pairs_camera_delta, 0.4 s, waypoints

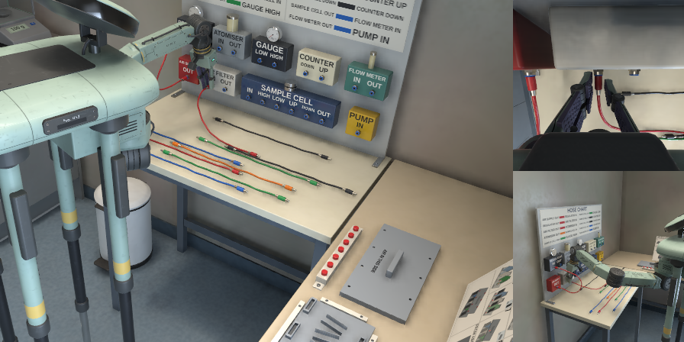R -183 -331 2083, 7 68 73, 85 33 -40, 20. Base. Camera 984, 8 -84 -54

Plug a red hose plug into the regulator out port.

position x=-2 y=-7 z=-22 rotation rx=-0.1 ry=+1.8 rz=+1.2 | base forward=+0 left=+0 turn_left=+0.0
